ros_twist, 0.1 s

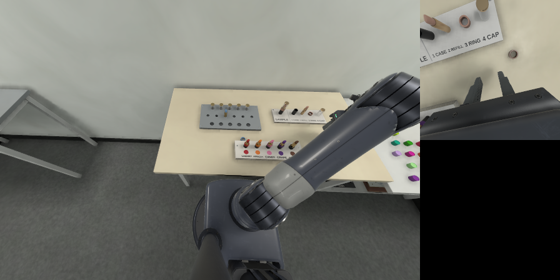R 447 -447 72, 12 0 -99, 0 -100 -1, 38. Base. Camera 8 154 664, 50 2 -87, 4 -100 0

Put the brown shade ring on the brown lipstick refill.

twist: {linear: {x: 0.070, y: -0.188, z: -0.070}, angular: {x: 0.00, y: 0.08, z: 0.00}}
gripper: {position: 0.038}
cmd_vel: {linear: {x: 0.000, y: 0.000}, angular: {z: 0.00}}
